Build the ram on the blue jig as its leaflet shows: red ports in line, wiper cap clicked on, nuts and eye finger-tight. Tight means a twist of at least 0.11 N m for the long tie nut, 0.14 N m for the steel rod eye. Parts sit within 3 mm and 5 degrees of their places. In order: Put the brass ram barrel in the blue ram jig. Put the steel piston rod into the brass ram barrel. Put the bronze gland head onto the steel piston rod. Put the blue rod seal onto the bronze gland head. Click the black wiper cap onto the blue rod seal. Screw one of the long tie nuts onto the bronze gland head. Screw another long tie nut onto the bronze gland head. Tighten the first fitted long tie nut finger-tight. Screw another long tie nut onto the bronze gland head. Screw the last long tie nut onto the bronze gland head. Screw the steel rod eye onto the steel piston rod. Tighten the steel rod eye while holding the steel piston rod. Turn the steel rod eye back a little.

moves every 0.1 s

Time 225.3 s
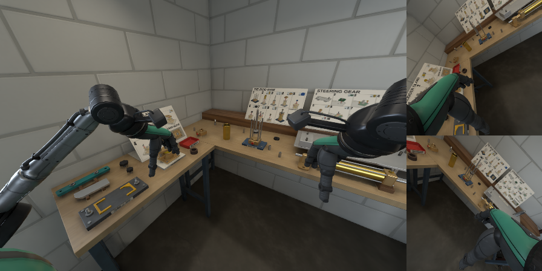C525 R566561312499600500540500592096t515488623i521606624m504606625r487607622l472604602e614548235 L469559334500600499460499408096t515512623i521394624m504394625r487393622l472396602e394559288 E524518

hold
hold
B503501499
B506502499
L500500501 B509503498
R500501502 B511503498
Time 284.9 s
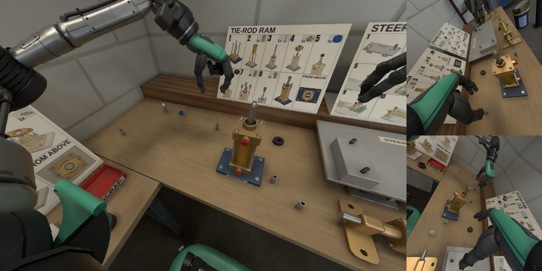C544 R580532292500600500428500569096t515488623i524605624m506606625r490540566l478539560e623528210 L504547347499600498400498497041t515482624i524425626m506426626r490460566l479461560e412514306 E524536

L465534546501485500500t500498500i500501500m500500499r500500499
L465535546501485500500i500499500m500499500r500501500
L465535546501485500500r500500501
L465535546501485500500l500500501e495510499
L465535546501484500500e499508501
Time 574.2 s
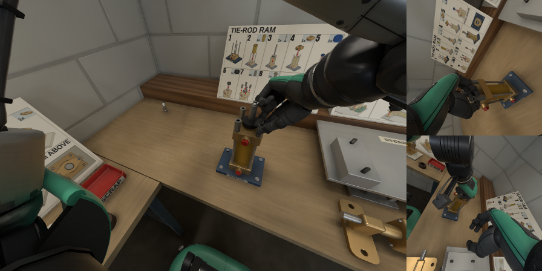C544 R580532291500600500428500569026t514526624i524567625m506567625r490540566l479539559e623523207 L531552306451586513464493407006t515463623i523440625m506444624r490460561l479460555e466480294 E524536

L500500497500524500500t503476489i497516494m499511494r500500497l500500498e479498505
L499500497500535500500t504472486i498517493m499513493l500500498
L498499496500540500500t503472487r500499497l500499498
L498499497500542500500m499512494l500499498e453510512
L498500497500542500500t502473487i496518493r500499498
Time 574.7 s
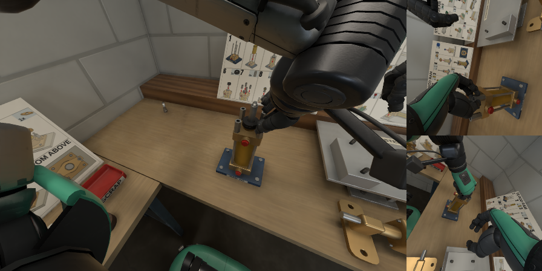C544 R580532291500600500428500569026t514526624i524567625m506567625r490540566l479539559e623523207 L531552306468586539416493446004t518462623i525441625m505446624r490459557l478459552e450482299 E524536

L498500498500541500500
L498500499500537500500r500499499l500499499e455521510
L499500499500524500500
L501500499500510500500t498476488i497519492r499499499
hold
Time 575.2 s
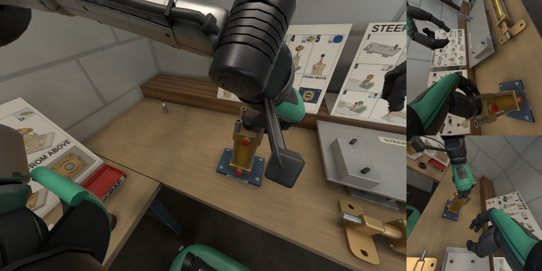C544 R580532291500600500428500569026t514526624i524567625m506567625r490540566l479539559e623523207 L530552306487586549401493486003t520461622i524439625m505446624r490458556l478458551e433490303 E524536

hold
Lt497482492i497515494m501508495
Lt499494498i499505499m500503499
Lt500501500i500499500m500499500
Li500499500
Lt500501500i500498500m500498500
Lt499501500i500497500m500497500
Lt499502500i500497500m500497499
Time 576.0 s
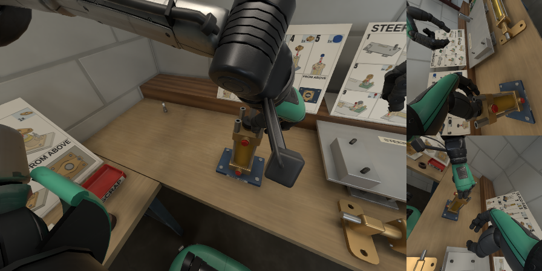C544 R580532291500600500428500569026t514526624i524567625m506567625r490540566l479539559e623523207 L531552306487586549401493486010t520465623i524437626m504442626r489458556l478458551e433490303 E524536

L500500499500500500500i500499500m500498499
Lt500501499
hold
Lt499501501m500496501r501502502l500501501
Lt497503502i499500500m501496501r501502506l500500503
Lt496503502r500501506l501501504
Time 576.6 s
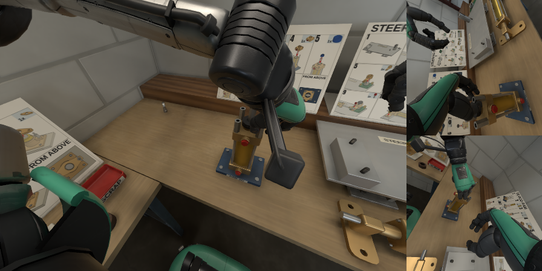C544 R580532291500600500428500569026t514526624i524567625m506567625r490540566l479539559e623523207 L531552306487586549401493486016t518467623i524436626m505438625r490460559l478459552e433490303 E524536

L500499500500498500500t497503501m501498500r500500504l501503504
L501499501500488500500m501499500r500500502l501502505
L502499501500476500500r500500502
L503499501500466500500r500500502e541479490
L504499501500461500500t499498500i500503500m500503500r500500503l500500501
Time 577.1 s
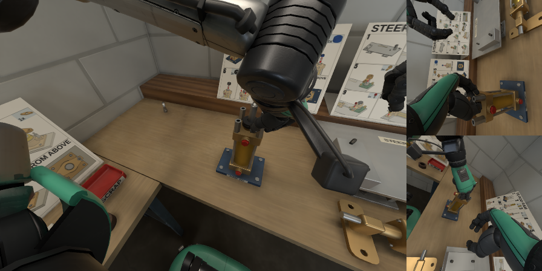C544 R580532291500600500428500569026t514526624i524567625m506567625r490540566l479539559e623523207 L531552306474587543409493459020t516470624i524436626m506436625r490460564l479461559e442485301 E524536

L503500500500465501500t499496500i500505500m500505500l500500501
L502500500500474501500i500506500m500505500
L500500501500485500500t500496500i500506500m500505500
L499500501500493500500t500496500i500500499e507496495
Lt501496499i499504499m500503499
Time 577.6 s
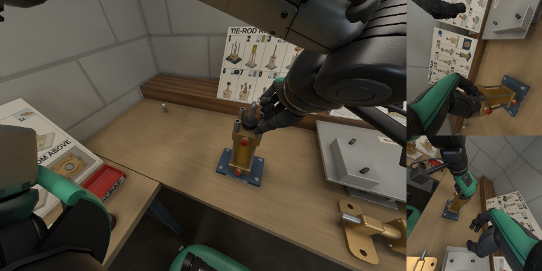C544 R580532291500600500428500569026t514526624i524567625m506567625r490540566l479539559e623523207 L531552306459587529433493426010t515466624i524440626m506442626r490460566l479461560e455481297 E524536

Lt502485494i498510496m500507496r500500498l500500498
Lt503475489i497517494m499512493r500500497l501500497
L500499499500502500500r500500497
L499499498500512500500t502482493i498513495m500507496r500500497l501499497
L498499498500524500500r500500497
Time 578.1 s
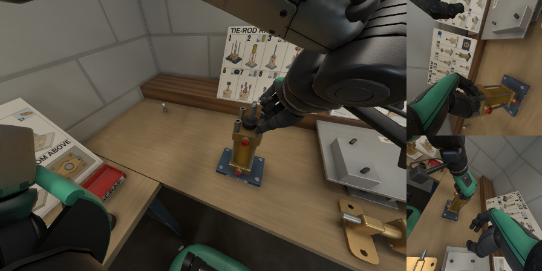C544 R580532291500600500428500569026t514526624i524567625m506567625r490540566l479539559e623523207 L531552306461586531429493430006t515464623i524441626m506445624r490460563l479461556e454481298 E524536

L497499497500534500500m500506497r500500497l500500498
L497499497500540500500i497514495r500500497l500500498e454517511
L497500498501542500500t500482492i496515494m499507496l500500498
L497500499501542500500t499481492i496516494m500508496r500499497l500499498
L497500499500541500500t497480491i496517493m500508495l500499498
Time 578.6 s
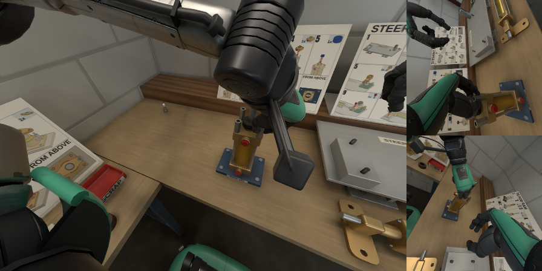C544 R580532291500600500428500569026t514526624i524567625m506567625r490540566l479539559e623523207 L531552306488586549401493490005t520462622i524440626m505445625r491459558l479460553e432491303 E524536

L497499499500537500500t496478490i496520492m500510494e463528504
L499499499500524499500r499499499l500499499
Lt493479491i497522491
Lt491480492r499499499
hold
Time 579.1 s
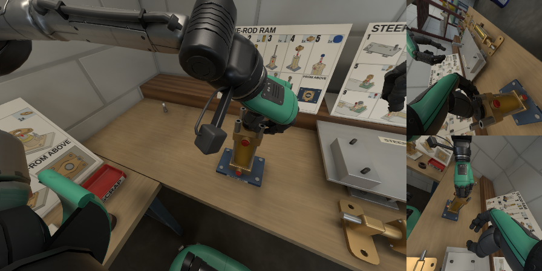C544 R580532291500600500428500569026t514526624i524567625m506567625r490540566l479539559e623523207 L530552306507587549403494524003t523460622i522439626m505446625r490458556l478458551e422499305 E524536

Lt493485494i499517493m500507495
L501500498t497495498i500506498m500503498
Lt500500499i499499500m500499500
Lt500501500i499498500m500499500
Lt500501499i499497500m500499499
L500500500t500501500i500497500m500499499
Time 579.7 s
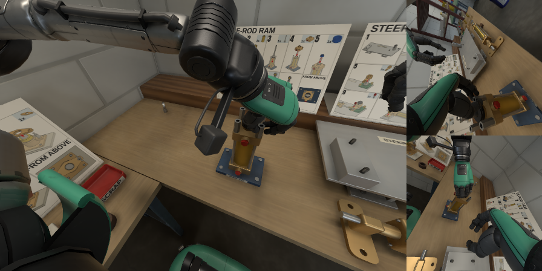C544 R580532291500600500428500569026t514526624i524567625m506567625r490540566l479539559e623523207 L530552306507587550403494525009t523463622i522437626m505443625r490458556l478458551e422499305 E524536

Lt500502500i500496500m500497499
Lt500502500m500497500
Lt500502500
Lt499501500m500498500r500501501l500500501
Lt496502501i501501499m500496500r500501504l500501504
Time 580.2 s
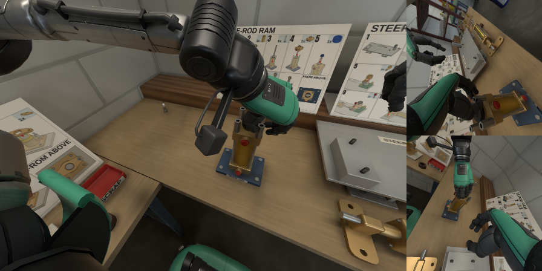C544 R580532291500600500428500569026t514526624i524567625m506567625r490540566l479539559e623523207 L530552306507587550403493525015t522466622i522433626m505439625r490459557l478459552e422499305 E524536

Lt494503502i501502499m501496500l500501503
Lt495504502i501502500r500501506l501502505
L500500500500498500500t496503501l500500503
L501500499500488501500r500500504l500500503
L502500499500476501500r500500502
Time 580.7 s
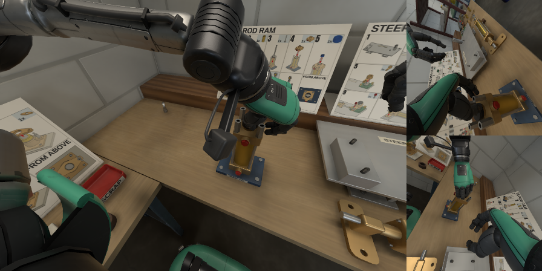C544 R580532291500600500428500569026t514526624i524567625m506567625r490540566l479539559e623523207 L530552306503587550402493518020t516470624i523435626m506436625r490460564l478460557e423497305 E524536

L504500499500465500500r500500502e535470494
L504499500500459500500l501500501e545467490
L504499500500456500500e552469488
L504500501500455500500e555475487
L504500502500454500500l500501501e555481486
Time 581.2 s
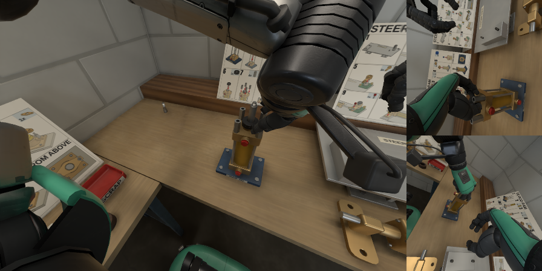C544 R580532292500600500428500569026t514526624i524567625m506567625r490540566l479539559e623523207 L531552306468587538417493444020t515470624i523435626m506435625r490460566l479460559e445483300 E524536

L503500502500454501500e552487485
L502499502500455501500
L502499503500456501500t500498500i501504499m500502500
L501500503500464500500t500496500i501506499m500504500
L500500502500473500500i500505500m500504500e523501494
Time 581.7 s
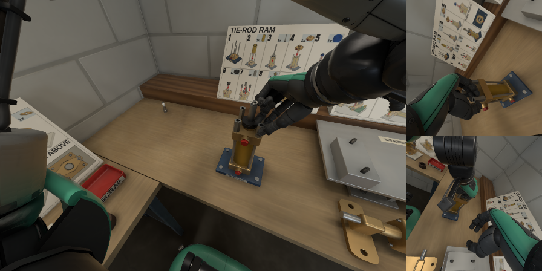C544 R580532291500600500428500569026t514526624i524567625m506567625r490540566l479539559e623523207 L531551306451587507474493404014t516468624i524440625m506439625r490460566l478461560e467481295 E524536

L500500501500485501500t499497500i500504500m500504500
L500500500500493501500t499497500i500499500m500504500
Lt500497500m500504500
Lt501497499i499503499m500501499
Lt501489496i498509498m499505497r500500498l501500498
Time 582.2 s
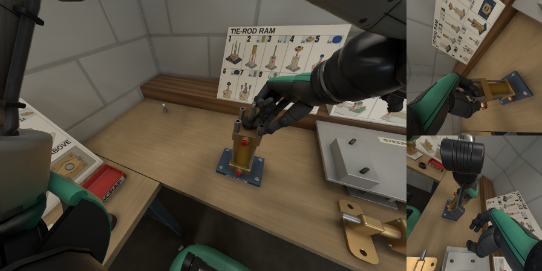C544 R580532292500600500428500569026t514526624i524567625m506567625r490540566l479539559e623523207 L531552306450586502485493401010t515465624i524441625m506441625r490460566l478461559e471481294 E524536

L499500499500502500500t502484494i498511497m499508496r500500497
L499500498500512500500t501486495i498509497l501499497
L498499498500524500500t502485495i498509497m500508497r500500497
L498499497500534500500t502483494i498511496m500509496r500500497l501500498
L497499497500540500500t501481493r500500497l500500498e462499508
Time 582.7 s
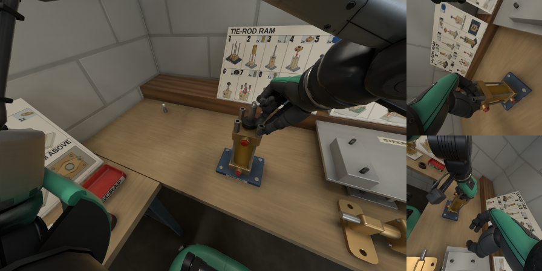C544 R580532292500600500428500569026t514526624i524567625m506567625r490540566l479539559e623523207 L531552306453586519451493413006t518463623i524442625m506442625r490460561l479460555e464481296 E524536

L497500497500542499500t499480492i498513495m500510495r500500497l500500498
L496500498500542499500r500499497l500500498
L496500498500541500500t495482492r500499497l500499498e452512513
L496500499501538500500l500499498e456515510
L498501499501524500500t492483493i497516494r500499498e471510506
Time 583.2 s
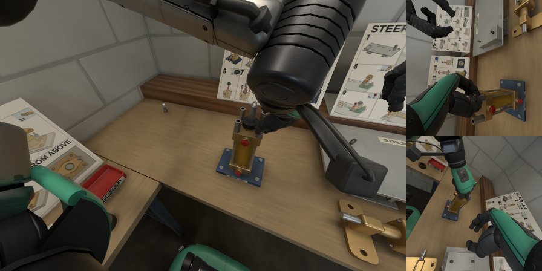C544 R580532292500600501428500569026t514526624i524567625m506567625r490540566l479539559e623523207 L531552306476586545407493464005t521461623i525440626m506444625r490459557l478459552e443484301 E524536

L500501500500510499500
Lt492484494r500499499l500499499
hold
Lt494487495i497511496m500505497r500499500
Lt499495498i499504499m500502499
Lt501500500i500499500m500499500r500501500l500501501
Lt501501500i500499500m500498500r500501500
Lt500501500i500498500m500497500
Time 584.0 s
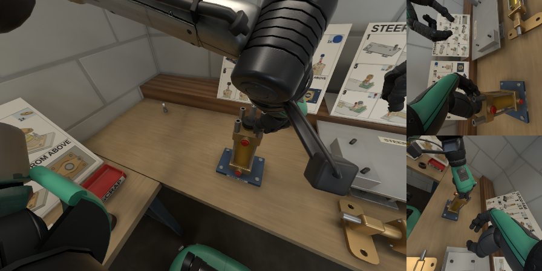C544 R580532291500600500428500569026t514526624i524567625m506567625r490540566l479539559e623523207 L531552306479586545406494468008t520464624i525439626m506444625r490459556l478459552e439486302 E524536

Lt500502500i500498500m500497500
Lt500503500i500496500m500496500
Lt500503499m500497499
Lt500501499
Lt499501500m500497500r500501502l501501502
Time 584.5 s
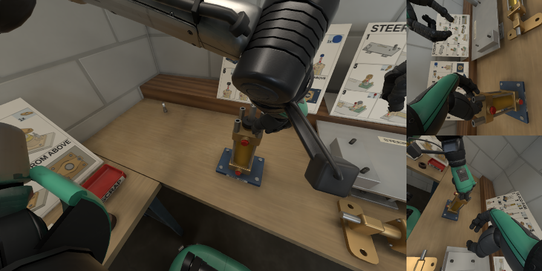C544 R580532291500600500428500569026t514526624i524567625m506567625r490540566l479539559e623523207 L531552306478586545406493468016t519467623i525435626m506438624r490459556l478459552e439486302 E524536

Lt497502501i499501499r500501506l501502503
Lr500500504l501501505
L500499500t497502501i499501500m501499501r500500503
Lr500500502l500500503
hold
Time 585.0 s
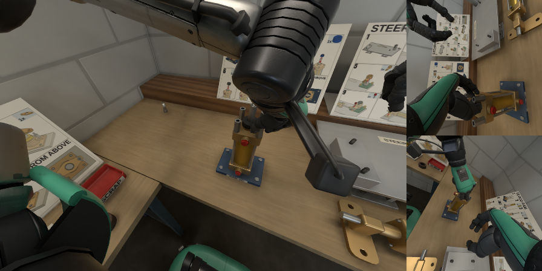C544 R580532291500600500428500569026t514526624i524567625m506567625r490540566l479539559e623523207 L531552306478586545406493468020t516470624i524436626m506435626r490460562l479461557e439486302 E524536

L500500500500498500500r500500502l500500502
L501500500500490500500r500500502
L501499501500481501500t500498500i500504500m500504500r500500503
L502499500500478501500t500495500i500506500m500506500
L502499500500480500500i500506500m500506500
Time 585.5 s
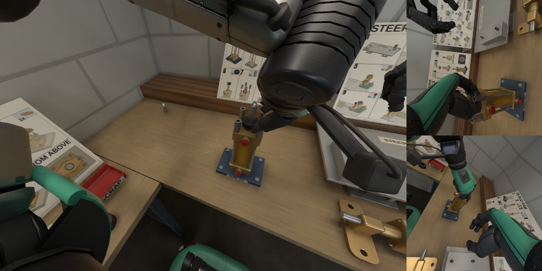C544 R580532291500600500428500569026t514526624i524567625m506567625r490540566l479539559e623523207 L531552306469586540415493449015t515468624i524438626m507439626r490460566l478461559e446483300 E524536

L501500500500487500500t500496500i500500499m500506499
L499500500500494500500t500496500m500501499
Lt500495499i499505499m500503499
Lt501488496i498511498m499507497r500500497l501500498
L500499500500500500500t501485494i498513497m499509496
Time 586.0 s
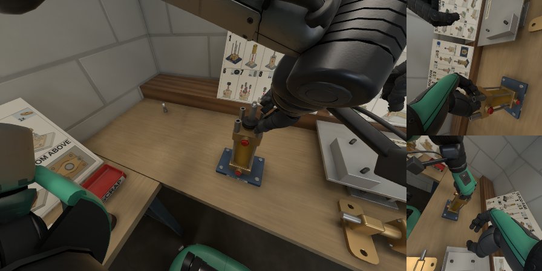C544 R580532291500600500428500569026t514526624i524567625m506567625r490540566l479539559e623523207 L531552306464586536421493439008t515464624i524440626m507442626r490460565l479461559e450482299 E524536

L500500500500502500500t502483493i498513495m499509495r500500497l501500497e498498498
L499500499500513500500t502482493i497513495r500500497e485502501
L497499498500526500500t502481492l500500498
L496499498500537500500m500507497r500500497l500500498
L496499498500543500500t501482493i498514495l500499498e449525511
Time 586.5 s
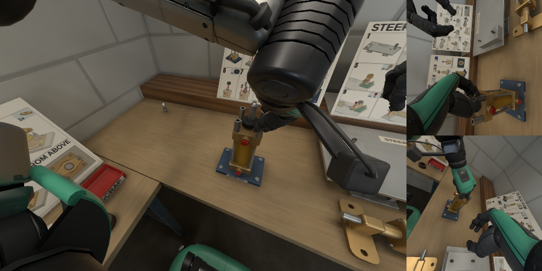C544 R580532291500600500428500569026t514526624i524567625m506567625r490540566l479539559e623523207 L530552306477586545406493466006t517463623i523440626m506445624r491460561l479461555e440486302 E524536

L496500498501546500500t499486495i498514495m500505498r499500497l500499498e449531509
L496500499501546500500t496488496l500499498e453535507
L496500499500545500500r500499498l500499498e462537506
L497500501500541500500t494486495m500508495l500499498e472532505
L498500502500526499500t494484493i498513495m500510494r500499499
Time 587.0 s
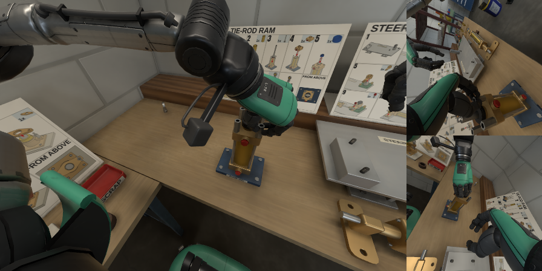C544 R580532291500600501428500569026t514526624i524567625m506567625r490540566l479539559e623523207 L530552306515586548409493541005t521462623i524442625m506443626r490459557l478459552e419502305 E524536

Lt493482492i498513495m500511494r500499499
L501500501500502500500t492483493
L501500501t490485494m500511494r499499499
Li497511496r499499499
Lt494489496i498508497m500508496
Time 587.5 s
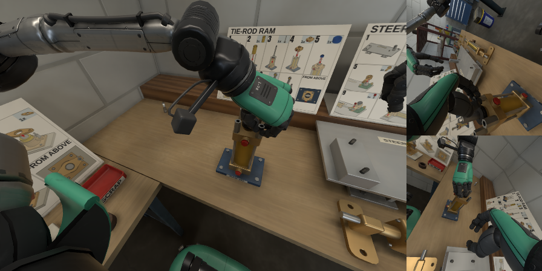C544 R580532292500600500428500569026t514526624i524567625m506567625r490540566l479539559e623523207 L530552306520586546413494549003t522461623i525443625m506442626r490458556l478459551e417505306 E524536

Lt497496499i499503499m500503499r501500500
Lt500501500i500499500m500499500
Li500499500
Lt499502500i500499500m500498500
Lt499502500i500498500m500498500
Lt497505500i500495500m500494499r500501502l500501501
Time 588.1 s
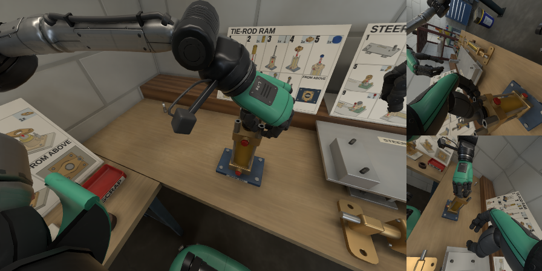C544 R580532292500600500428500569026t514526624i524567625m506567625r490540566l479539559e623523207 L530552306520586546414494550010t523464623i525440625m506439627r491458556l478459551e417505306 E524536

Lt494508501i499494500r499501502
Lt492509501i498495500m500497499r499501506l501502505
Lt496504501i499498500r500501504l501501504
Lt497502501
Lt498501501i500501500r500500502l500500502
Lt498501501
Lr500500502l500500502
